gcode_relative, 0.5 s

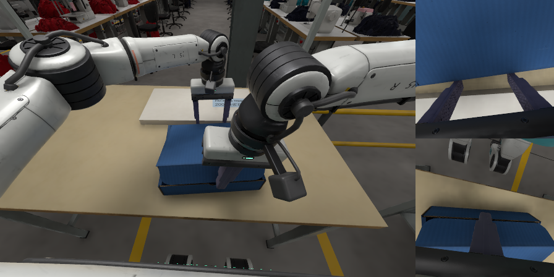R 301 -21 927, 3 18 -98, -10 98 17, 0. L 563 12 877, 1 0 -100, -11 99 0, 90. Base. Head 3 49. Camera 148 4 1257, 66 3 -75, 5 -100 0

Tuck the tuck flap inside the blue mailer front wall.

T1 G91 G1 X9.1 Y1.3 Z-6.0
